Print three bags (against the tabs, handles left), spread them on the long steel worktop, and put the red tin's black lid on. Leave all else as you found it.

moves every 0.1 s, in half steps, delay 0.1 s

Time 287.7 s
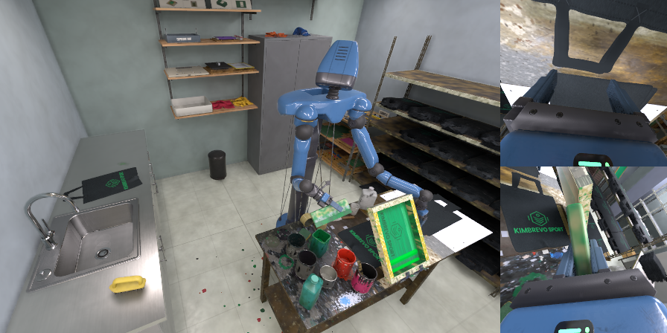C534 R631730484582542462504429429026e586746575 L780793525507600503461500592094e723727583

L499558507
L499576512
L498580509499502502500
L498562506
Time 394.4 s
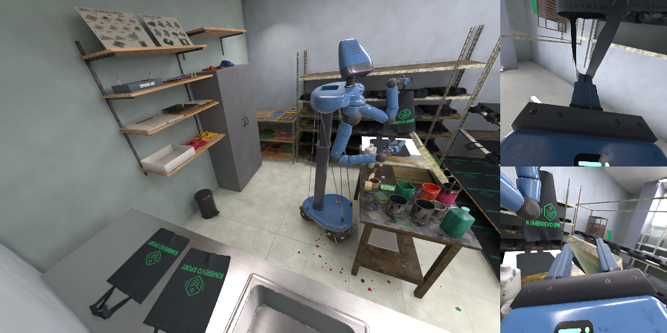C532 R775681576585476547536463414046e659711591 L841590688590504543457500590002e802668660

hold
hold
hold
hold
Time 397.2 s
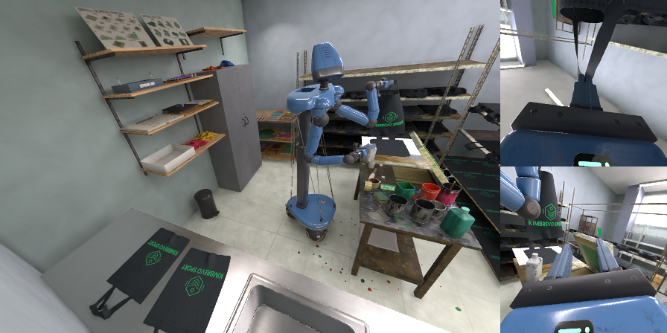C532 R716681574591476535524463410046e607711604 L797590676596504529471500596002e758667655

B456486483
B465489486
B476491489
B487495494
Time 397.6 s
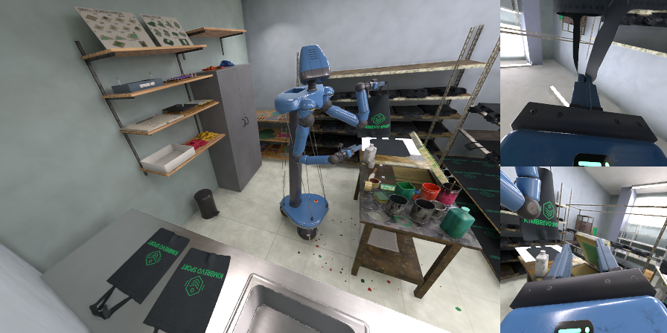C532 R693681576592475530520463409046e584711612 L778590674597503524476500597002e738667654

B496498497
B500496495
B499491490
B497485484
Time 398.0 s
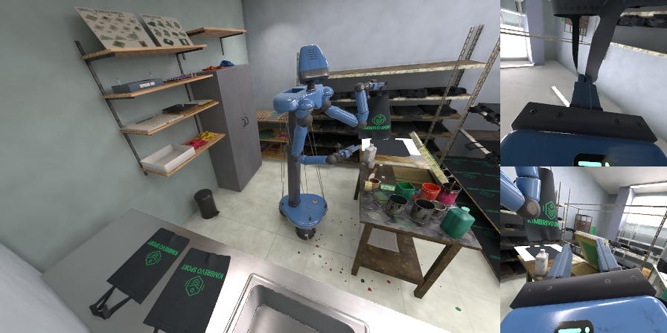C532 R691681575593476528518463409046e580711613 L779591671597504523477500597002e734667652

B494479478
B493474472
B492469468
B491466463
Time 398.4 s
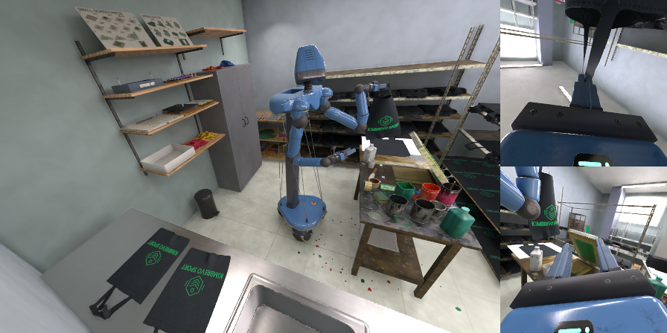C532 R676681563595476521511463408046e570711609 L771590652599504515485500599002e727667639

B490462459
B489459454
B488456451
B487453448
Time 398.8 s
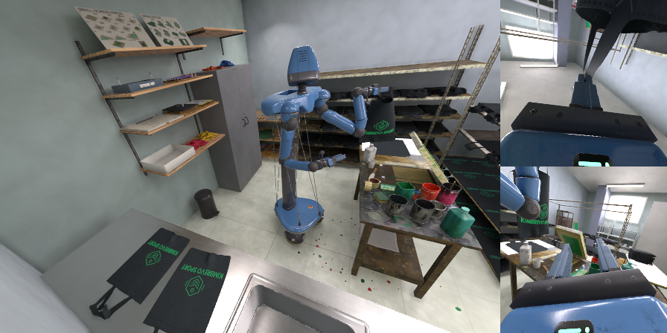C532 R649681544597476509499463407046e551711605 L755591620600504502498500600002e710667614

B487450445
B486448443
B486448442
B485447441
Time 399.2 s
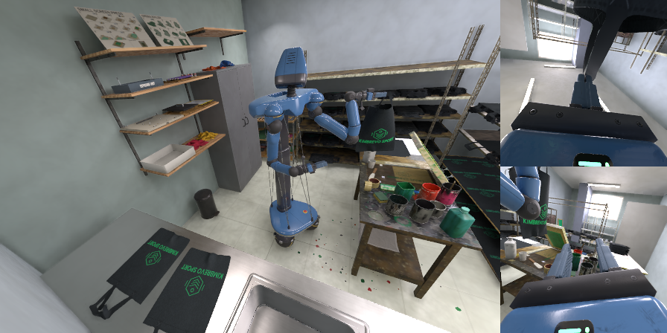C532 R610681526597476492483463409046e525711603 L727590583599504485515500599002e683667585

B485446440
B485446441
B485447441
B486449443
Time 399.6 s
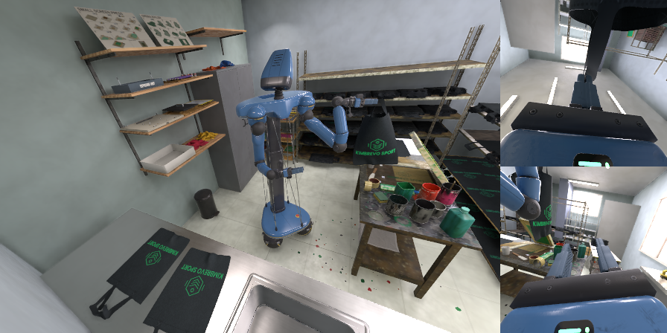C532 R566681515594476474466463413046e496711606 L692590549594504467533500594002e649667559

B487450445
B487452447
B488455450
B489459454
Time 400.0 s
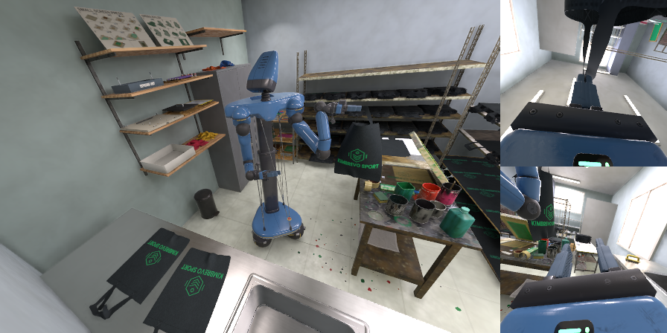C532 R524681512588476459452463420046e470711614 L653590524587504451549500587002e613667541

B490462457
B491465461
B493469467
B494474472
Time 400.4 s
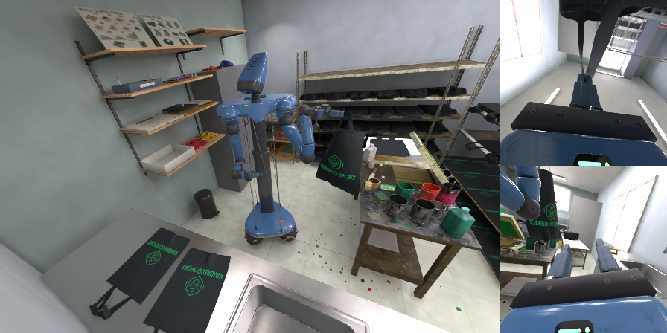C532 R492681515582476448442463427046e452711623 L622590510580504441559500580002e583667532

B495479477
B496484482
B498489488
B499495494
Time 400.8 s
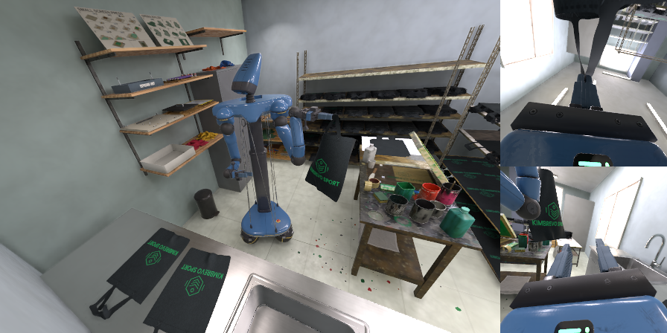C532 R476681517578476442438463431046e442711628 L606590504576503435565500576002e566667528

B500499497
B502500496
B505499492
B508499487
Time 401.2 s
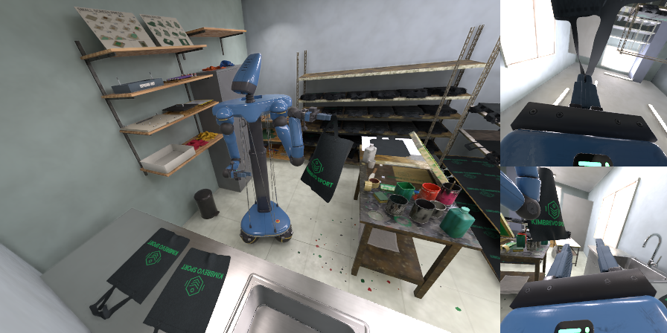C532 R475681517577476441437463432046e441711629 L604590502575504434566500575002e563667527

B511499482
B514498477
B516498473
B518498470
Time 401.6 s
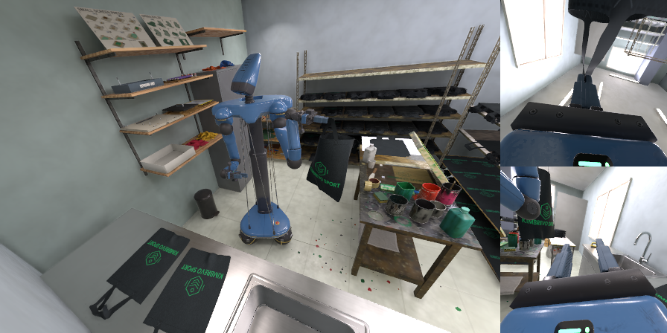C532 R467681513573476437433463436046e440711628 L595590491571504430570500571002e557667519

B520498466
B522498462
B524498458
R498500498 B526497455
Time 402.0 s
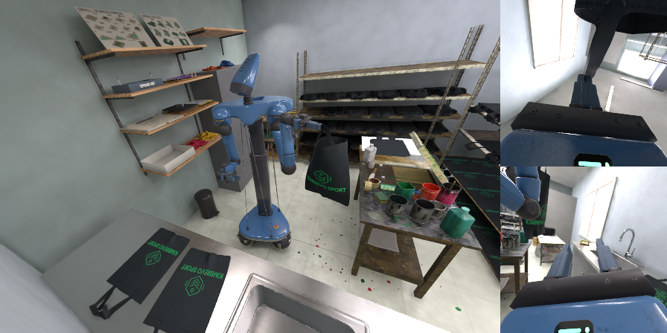C532 R453681508566476429426463444046e439711624 L578590471563504422578500563002e544667504

B529496452
B531496448
B532496445
B533496443
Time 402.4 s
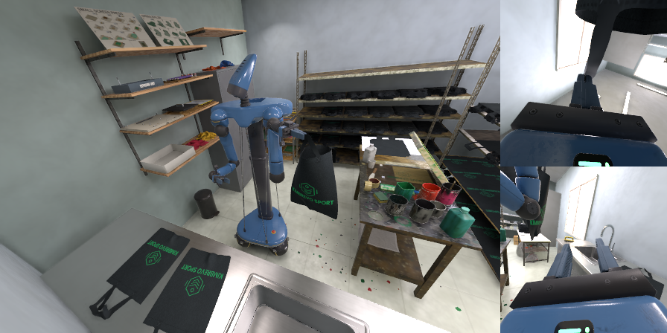C532 R432681502554476420418463456046e436711620 L550590446550504414586500550002e522667485

B534496441
B535496439
B537495437
B538495436
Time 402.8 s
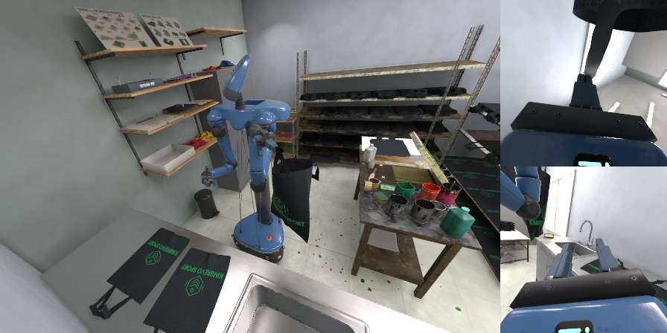C532 R407681500538476411411463472046e433711615 L512590423533504406594500533002e492667467

B538495435
B539495433
B539495432
B539495433
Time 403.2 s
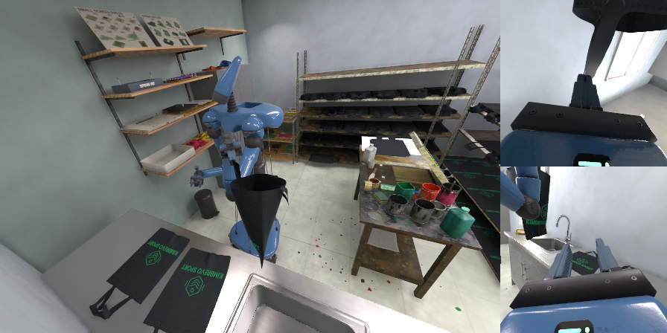C532 R379681503519476405407463491046e428711610 L466590406513504401599500513002e456667453

B539495434
B539495433
B539495434
B538495435
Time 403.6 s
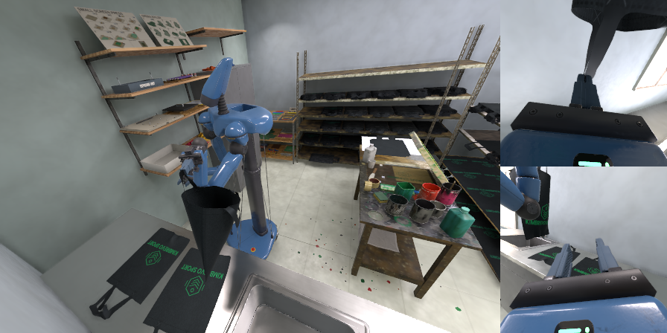C532 R352681512499476403408463510046e422711607 L417590399492504400600500492002e417667447

B537495436
B536495438
B536495440
B534496441
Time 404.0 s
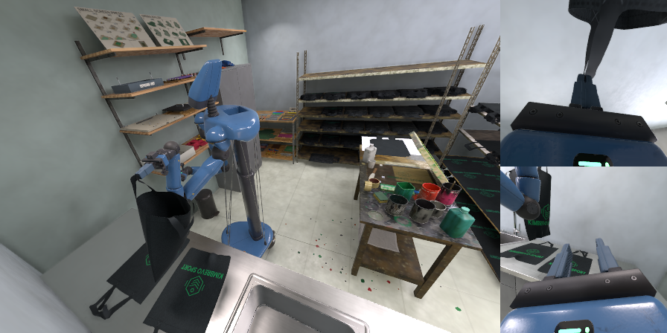C532 R328681526480476405411463528046e416711605 L370590403473504404596500473002e379667450

B533496443
B531496447
B530497450
B527497453
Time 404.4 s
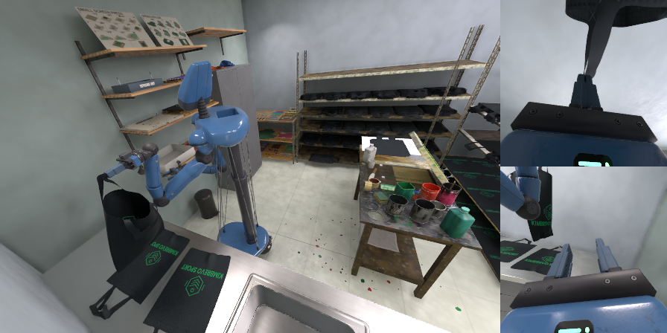C532 R310681542464476410417463543046e410711604 L330591413457504410590500457002e346667458

B526497456
B524497459
B522498463
B519498467
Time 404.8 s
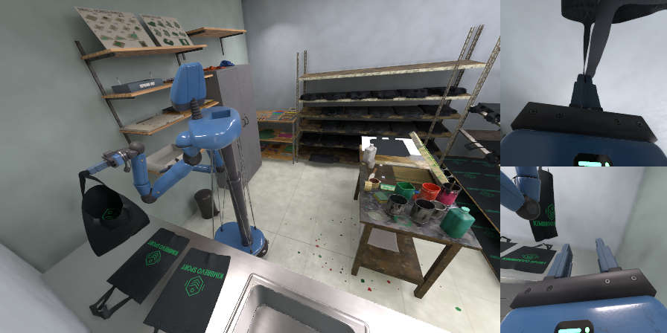C532 R298681556452476416424463554046e405711604 L301590426445504417584500445002e322667468

B516499471
B514499475
B512499480
B510499484
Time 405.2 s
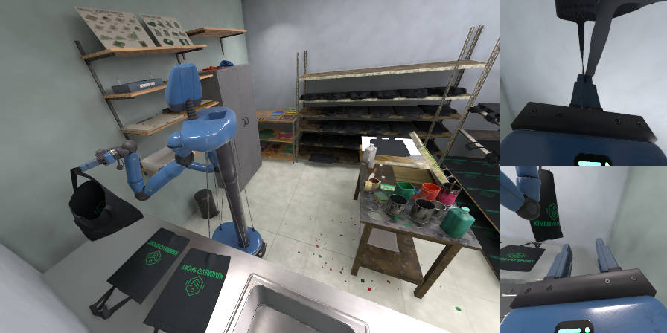C532 R292681565445476420429463560046e402711605 L283590435438504422579500438002e307667477

B507499489
B504500493
hold
hold
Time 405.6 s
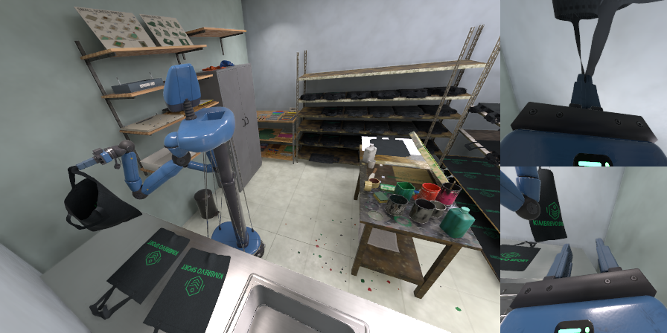C532 R289681569443476422431463562046e401711605 L276590440436504423577500436002e301667481

hold
hold
hold
hold
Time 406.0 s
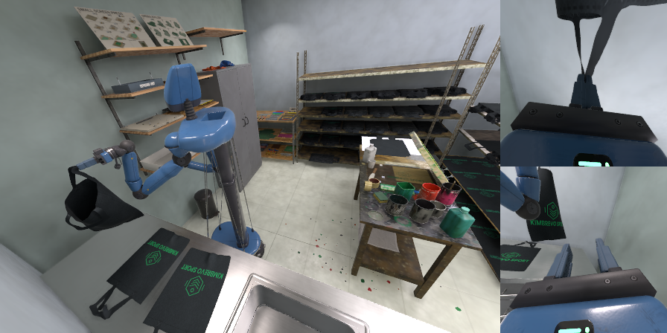C532 R290681569443476422431463562046e401711605 L278590439436504423577500436002e301667481

hold
hold
hold
hold
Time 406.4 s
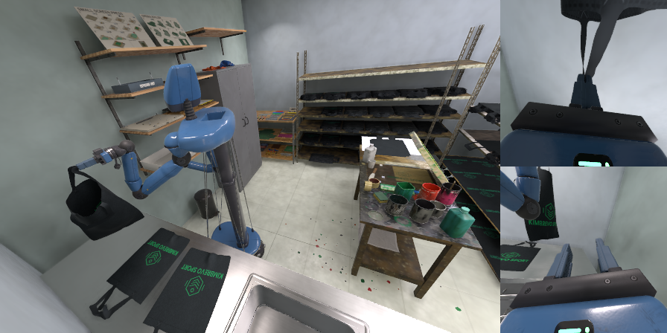C532 R290681569443476422431463562046e401711605 L277590439436504423577500436002e301667481

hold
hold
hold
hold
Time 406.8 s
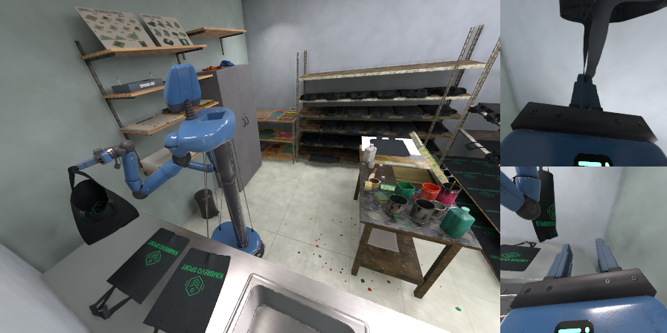C532 R290681569443476422431463562046e401711605 L277590439436504423577500436002e301667481

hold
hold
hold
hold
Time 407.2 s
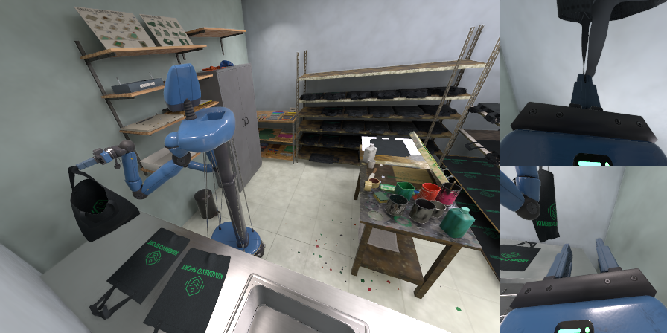C532 R290681569443476422431463562046e401711605 L277590439436504423577500436002e301667481

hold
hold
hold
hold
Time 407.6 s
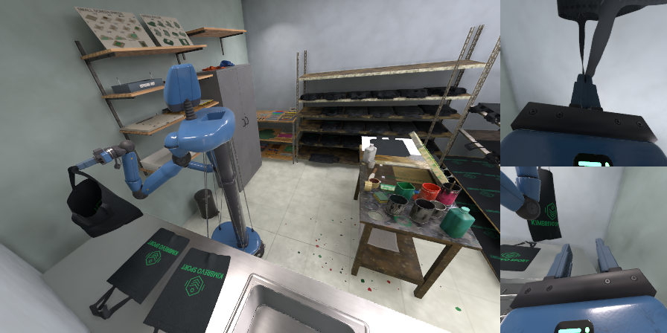C532 R290681569443476422431463562046e401711605 L277590439436504423577500436002e301667481

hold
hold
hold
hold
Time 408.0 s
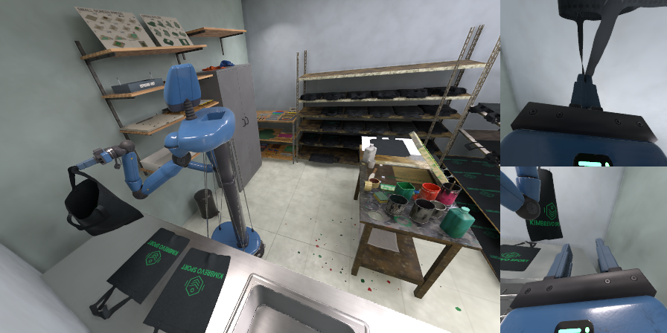C532 R290681569443476422431463562046e401711605 L277590439436504423577500436002e301667481

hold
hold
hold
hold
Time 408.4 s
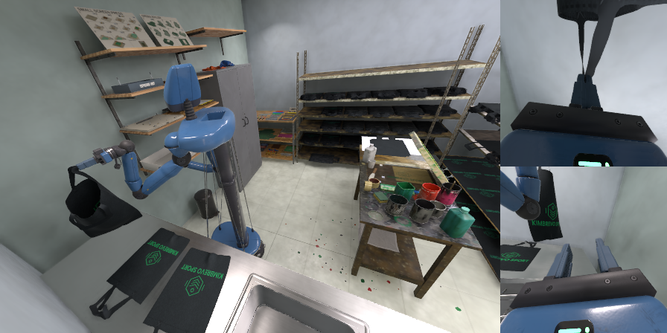C532 R290681569443476422431463562046e401711605 L277590439436504423577500436002e301667481

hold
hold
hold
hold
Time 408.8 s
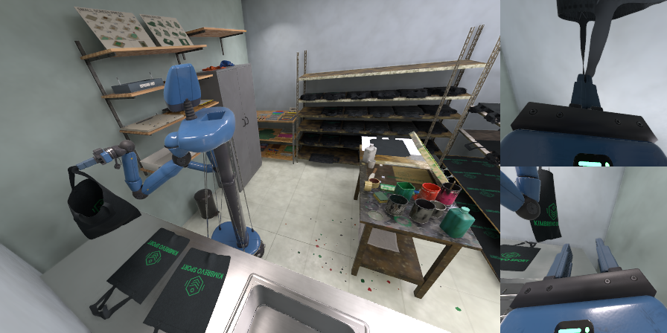C532 R290681569443476422431463562046e401711605 L277590439436504423577500436002e301667481

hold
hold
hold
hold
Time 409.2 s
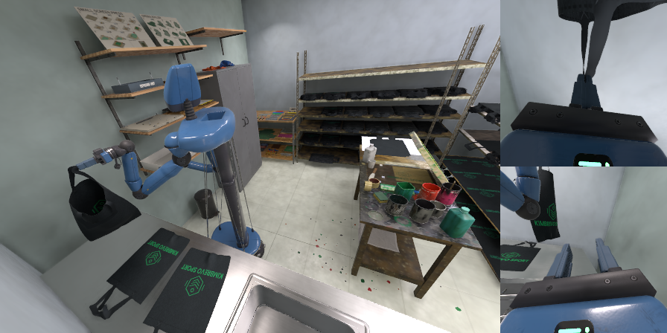C532 R290681569443476422431463562046e401711605 L277590439436504423577500436002e301667481

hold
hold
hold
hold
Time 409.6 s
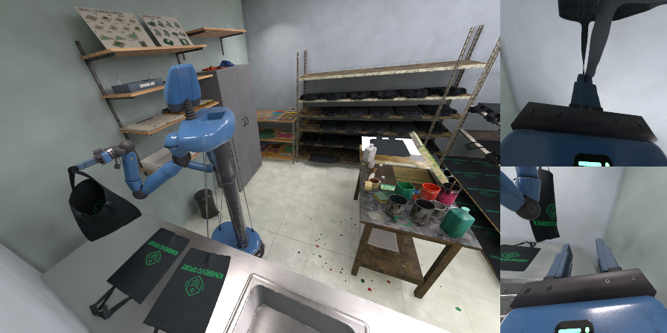C532 R290681569443476422431463562046e401711605 L277590439436504423577500436002e301667481

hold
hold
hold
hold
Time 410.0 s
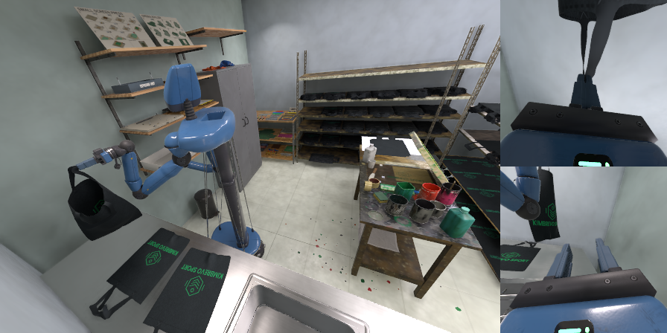C532 R290681569443476422431463562046e401711605 L277590439436504423577500436002e301667481

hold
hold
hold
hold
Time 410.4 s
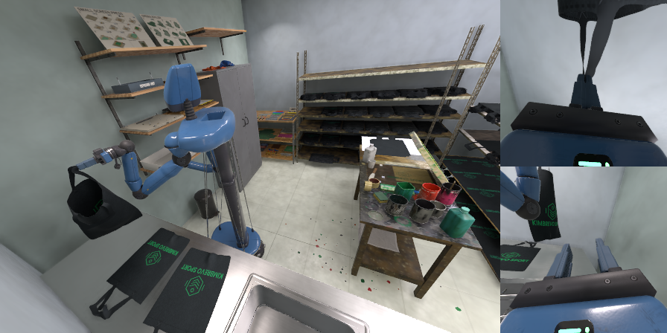C532 R290681569443476422431463562046e401711605 L277590439436504423577500436002e301667481

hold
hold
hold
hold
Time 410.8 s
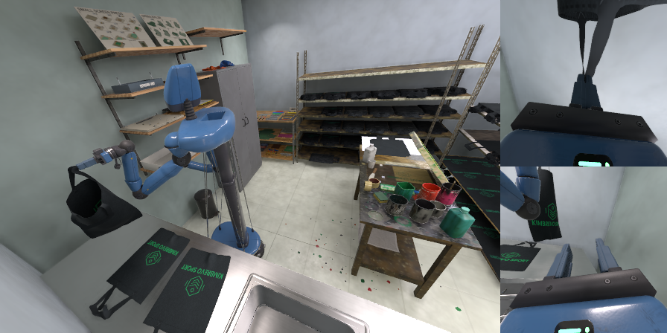C532 R290681569443476422431463562046e401711605 L277590439436504423577500436002e301667481

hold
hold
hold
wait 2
L492502510500506500500
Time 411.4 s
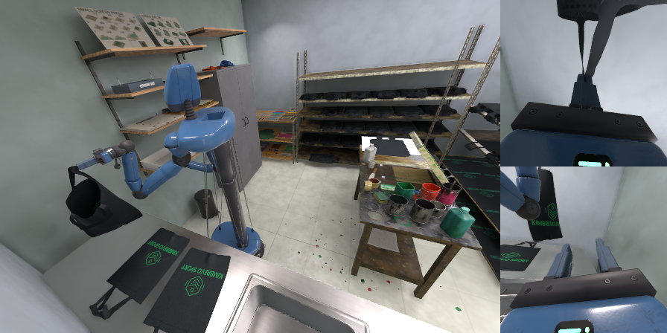C532 R290681569443476422431463562046e401711605 L277590439436504423577500436002e301667481

L484506520500512500500
L479510527500516500500
L474512530500520500500
L472512532500520500500
